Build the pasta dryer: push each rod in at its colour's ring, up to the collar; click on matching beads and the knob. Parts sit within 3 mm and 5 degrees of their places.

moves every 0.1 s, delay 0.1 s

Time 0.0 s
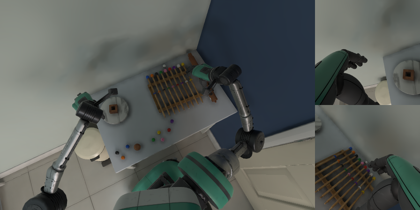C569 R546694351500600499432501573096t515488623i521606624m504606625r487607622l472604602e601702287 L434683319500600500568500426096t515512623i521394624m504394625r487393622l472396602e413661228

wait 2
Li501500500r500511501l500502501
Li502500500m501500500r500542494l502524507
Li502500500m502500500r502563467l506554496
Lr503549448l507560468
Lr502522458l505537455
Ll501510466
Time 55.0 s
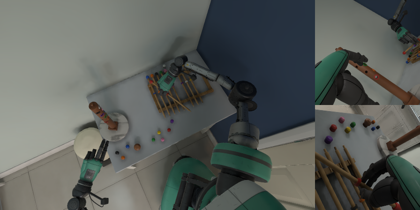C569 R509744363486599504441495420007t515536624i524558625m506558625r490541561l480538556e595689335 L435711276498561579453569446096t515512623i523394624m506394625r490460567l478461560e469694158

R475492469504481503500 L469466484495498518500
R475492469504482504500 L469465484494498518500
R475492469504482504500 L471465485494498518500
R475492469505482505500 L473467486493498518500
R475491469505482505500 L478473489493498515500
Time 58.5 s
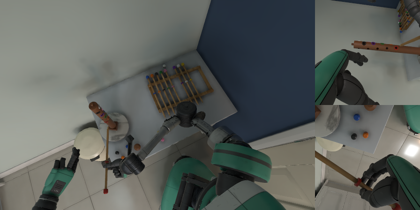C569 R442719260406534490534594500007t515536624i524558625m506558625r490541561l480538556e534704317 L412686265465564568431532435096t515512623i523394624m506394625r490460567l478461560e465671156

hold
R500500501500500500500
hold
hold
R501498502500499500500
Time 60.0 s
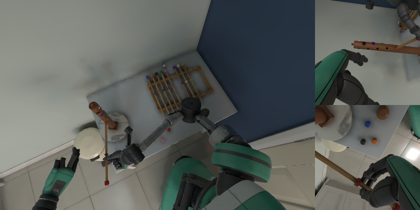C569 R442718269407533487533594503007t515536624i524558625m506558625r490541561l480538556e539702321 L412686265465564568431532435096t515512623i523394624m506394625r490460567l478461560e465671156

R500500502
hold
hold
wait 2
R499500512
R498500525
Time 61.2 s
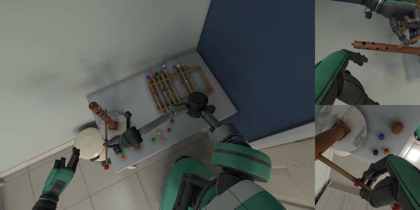C569 R440718286407533487533594503007t515536624i524558625m506558625r490541561l480538556e546700327 L412686265465564568431532435096t515512623i523394624m506394625r490460567l478461560e465671156

R497500530
R497500531
R497500530
R497500525
R498499519
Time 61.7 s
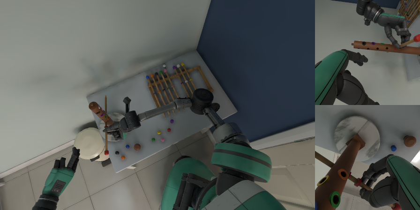C569 R438718302407533487533594503007t515536624i524558625m506558625r490541561l480538556e551698330 L412686265465564568431532435096t515512623i523394624m506394625r490460567l478461560e465671156

R499499511
hold
R500500500
hold
hold
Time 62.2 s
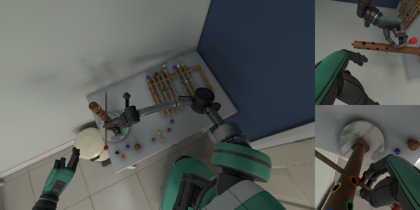C569 R438718306406533487533594503007t515536624i524558625m506558625r490541561l480538556e552697331 L412686265465564568431532435096t515512623i523394624m506394625r490460567l478461560e465671156

hold
Rt500502500i500499500m500499500
Rt500501500i500501500m500499500
Rt500499500m500501500
Rt500498500i500502500m500502500
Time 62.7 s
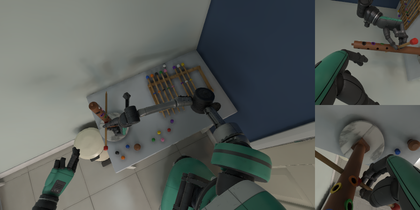C569 R438718306406533487533594503008t515536624i524559625m506558626r490541561l480538556e552697331 L412686265465564568431532435096t515512623i523394624m506394625r490460567l478461560e465671156

Rt500497500i500502500m500503500
Rt500498500
Rt500498500i500501500m500502500r500500502l500500501
Ri500501500l500500503
Rt500499500r500499503
Ri500501500r500500502l500501502
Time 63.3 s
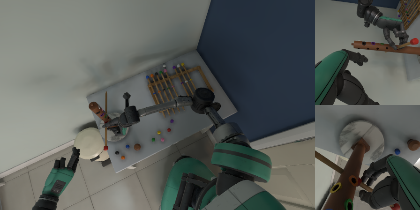C569 R438718306406533487533594503014t515532624i524561625m507562626r490541563l479538557e552697331 L412686265465564568431532435096t515512623i523394624m506394625r490460567l478461560e465671156

Rr500500502
hold
Rl500500501
R506498500
R515494499499501500500r500500501
R521491499497505499500
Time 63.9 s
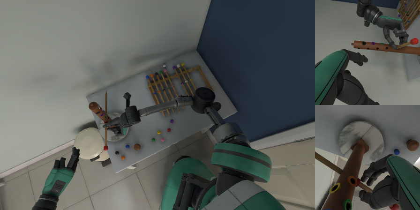C569 R439718306406533487533594503015t515532624i524562625m507562626r490541565l479539560e553697331 L412686265465564568431532435096t515512623i523394624m506394625r490460567l478461560e465671156

R521489500492513497500
R517490502488519496500
R513494504486521495500
R510498507485521496500
R508501509485521496500
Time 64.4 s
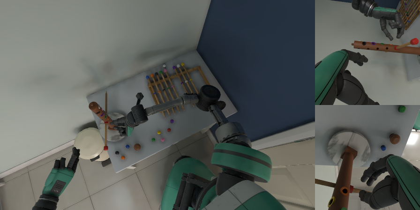C569 R448714308408538507536590476015t515532624i524562625m507562626r490541566l479539560e558695333 L412686265465564568431532435096t515512623i523394624m506394625r490460567l478461560e465671156

R508504512485521496500
R507506513485521496500
R506508515484521497500
R506510517484521497500
R507512519484520497500
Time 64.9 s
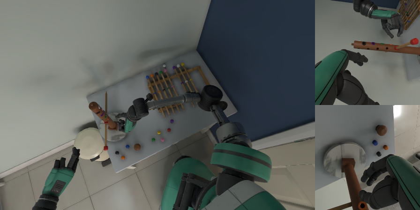C569 R452717315416548526526577443015t515532624i524562625m507562626r490541566l479539560e561696333 L412686265465564568431532435096t515512623i523394624m506394625r490460567l478461560e465671156

R507513520484520497500
R507513521484520497500
R508514522484520497500
R509515523484520497500
R510515524483520497500
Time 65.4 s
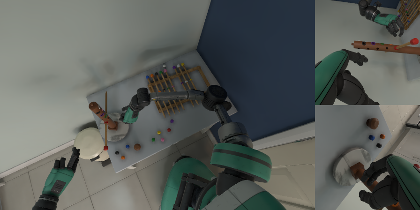C569 R457725327433564538501552415015t515532624i524562625m507562626r490541566l479539560e566697334 L412686265465564568431532435096t515512623i523394624m506394625r490460567l478461560e465671156

R511514525483520497500
R512515526484519497500
R513514527484519497500
R515514528483520496500
R516514528483520496500
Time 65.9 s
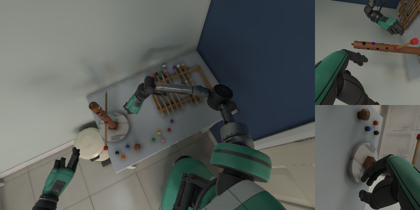C569 R464733341451579537470524408015t515532624i524562625m507562626r490541566l479539560e572697335 L412686265465564568431532435096t515512623i523394624m506394625r490460567l478461560e465671156

R518513528484519497500
R521511529484519497500
R523510529483520496500
R525509530483520496500
R528508530483519496500
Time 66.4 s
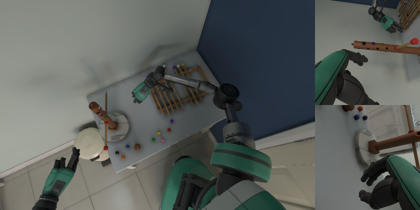C569 R475740356468592524439499421015t515532624i524562625m507562626r490541566l479539560e579696335 L412686265465564568431532435096t515512623i523394624m506394625r490460567l478461560e465671156

R532507530484519496500
R535505530484520495500e516492501
R538502530484520495500
R541500530484520496500
R535503525486516496500
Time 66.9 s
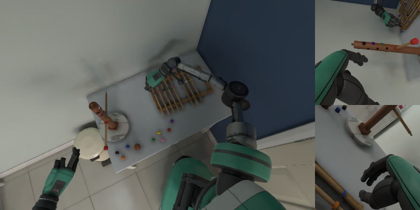C569 R494743372480598503415484450015t515532624i524562625m507562626r490541566l479539560e588692336 L412686265465564568431532435096t515512623i523394624m506394625r490460567l478461560e465671156

R522511515491510497500
R509514506496505498500
hold
hold
hold
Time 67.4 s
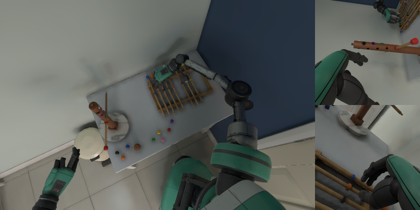C569 R502748377483598494408482464015t515532624i524562625m507562626r490541566l479539560e591690335 L412686265465564568431532435096t515512623i523394624m506394625r490460567l478461560e465671156

hold
R500500500
R500502500
R498513499
R497524499500500501500
R496528499
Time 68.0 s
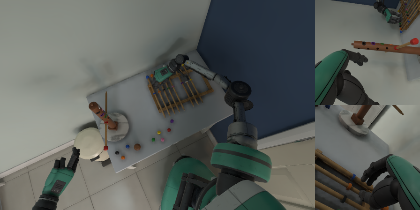C569 R502750377483598494409482464015t515532624i524562625m507562626r490541566l479539560e590691335 L412686265465564568431532435096t515512623i523394624m506394625r490460567l478461560e465671156

R496524499
R497515499
hold
hold
hold
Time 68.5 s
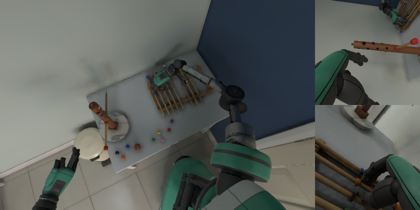C569 R500760377482598494409481464015t515532624i524562625m506562625r490541566l479539560e586698334 L412686265465564568431532435096t515512623i523394624m506394625r490460567l478461560e465671156

hold
hold
Rt500502500i500498500m500497499
Rt500504500i500496500m500494499
Rt500504500m500495500
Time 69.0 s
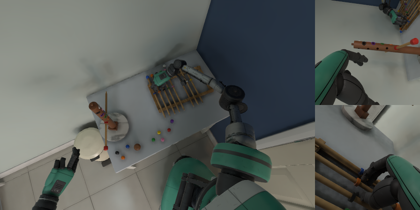C569 R500760377482598495409481464014t515532624i524562625m506561625r490541566l479539560e586698334 L412686265465564568431532435096t515512623i523394624m506394625r490460567l478461560e465671156

Rt500504500i499496500
Rt500502499i499500500m500500499r500500499l500500499
Rt501503499m500499499r500500497l500500498
Rt501505499i500498500m500497499l500500497
Rt500504499r500500497
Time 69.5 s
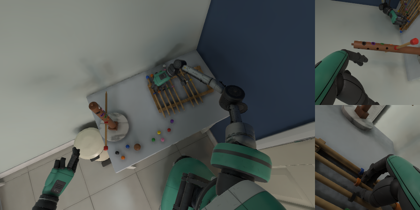C569 R500760377482598495409481464008t515535624i523559625m507558625r490541565l479539559e586698334 L412686265465564568431532435096t515512623i523394624m506394625r490460567l478461560e465671156

Rr499500497l501501498
Rr499501498
Rl500501498
Rl501499500
Rl501499500
Rl501499500
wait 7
R501495500
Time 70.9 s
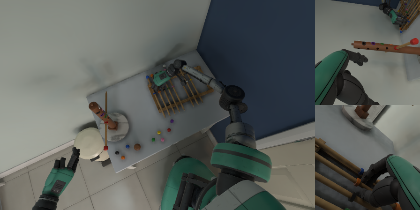C569 R500760377482598495409481464007t515536624i524557626m507557625r490541561l479539555e586698334 L412686265465564568431532435096t515512623i523394624m506394625r490460567l478461560e465671156

R501489500
R500478500
R500471500
R500478499
R500491499
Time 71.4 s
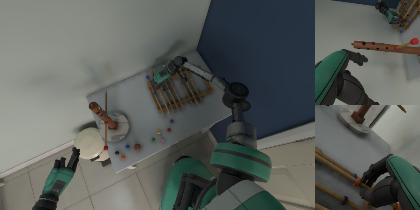C569 R500750377482598495409481464007t515536624i524558626m507557625r490541561l479539555e589693335 L412686265465564568431532435096t515512623i523394624m506394625r490460567l478461560e465671156

hold
hold
hold
hold
Re500494502
Re499487504
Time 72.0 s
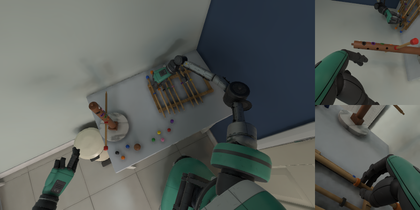C569 R500750377482598494409481464007t515536624i524558626m507557625r490541561l479539555e589692335 L412686265465564568431532435096t515512623i523394624m506394625r490460567l478461560e465671156

Re499483504
R500499500e498485504
R500499500e498487503
Re498489503
hold
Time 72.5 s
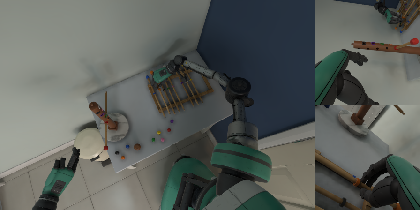C569 R500750376482598494409482464007t515536624i524558626m507557625r490541561l479539555e589685337 L412686265465564568431532435096t515512623i523394624m506394625r490460567l478461560e465671156

Re498492502
hold
Re498492501
hold
Re498493501
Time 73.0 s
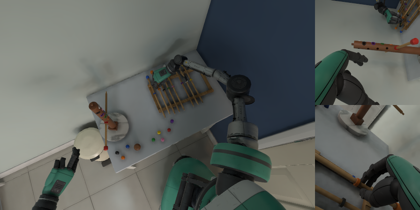C569 R500750376482598494409482464007t515536624i524558626m507557625r490541561l479539555e588681338 L412686265465564568431532434096t515512623i523394624m506394625r490460567l478461560e465671156

hold
Re497494502
hold
hold
R501500499e499495501
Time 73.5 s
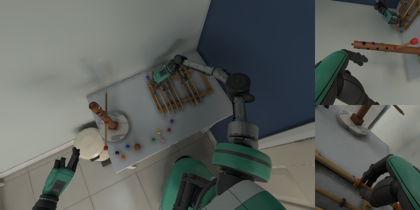C569 R500749377482598494409481464007t515536624i524558626m507557625r490541561l479539555e587678338 L412686265465564568431532435096t515512623i523394624m506394625r490460567l478461560e465671156

Re497492502
hold
Re497495502
R501500500
Re498494501
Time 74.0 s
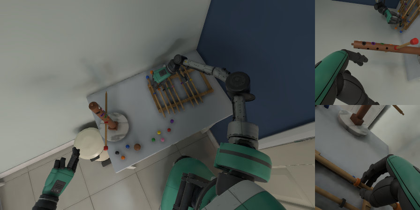C569 R500750376483598494408482464007t515536624i524558626m507557625r490541561l479539555e586675339 L412686265465564568431532435096t515512623i523394624m506394625r490460567l478461560e465671156

hold
Re497492501
hold
hold
hold
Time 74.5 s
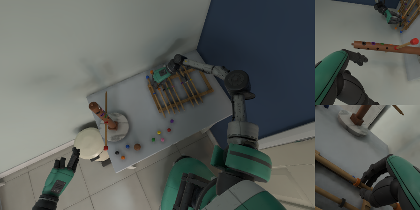C569 R500749377482598495409481464007t515536624i524558626m507557625r490541561l479539555e584672339 L412686265464564568431532435096t515512623i523394624m506394625r490460567l478461560e465671156

hold
R496493494502493502500
R492487488505485504500
R491484486507482504500
R491484486506482504500
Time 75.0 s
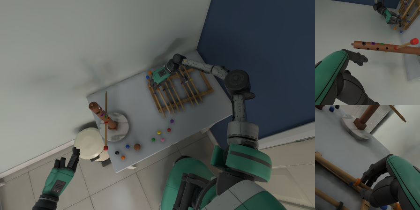C569 R499747374480598496413481454007t515536624i524558626m507557625r490541561l479539555e584672339 L412686265465564568431532435096t515512623i523394624m506394625r490460567l478461560e465671156

R492485486506482505500
R492486487506482506500
R492486487506482506500
R492486486506482506500
R492487486506483506500
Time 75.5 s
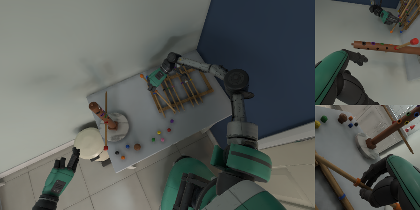C569 R494739367472596500435481427007t515536624i524558626m507557625r490541561l479539555e582671339 L412686265465564568431532435096t515512623i523394624m506394625r490460567l478461560e465671156

R493488487506483506500
R493488488506483507500
R494488488506483507500
R494489487506483507500
R493489487506483507500
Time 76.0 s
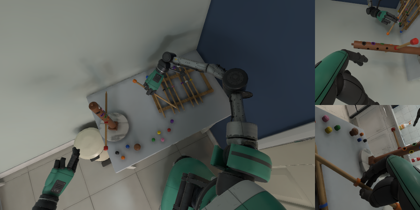C569 R489733361460592501463485408007t515536624i524558626m507557625r490541561l479539555e580669339 L412686265465564568431532435096t515512623i523394624m506394625r490460567l478461560e465671156

R494490488506483507500
R495490488506483508500
R495490488506483508500
R494490488506483508500
R495490488506483508500
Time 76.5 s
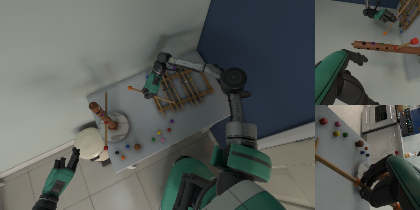C569 R486727354448586498495494400007t515536624i524558626m507557625r490541561l479539555e578668339 L412686265465564568431532435096t515512623i523394624m506394625r490460567l478461560e465671156

R495492488506483508500
R496492489505484509500
R496492489505484509500
R497492488505483508500
R496492488506483508500
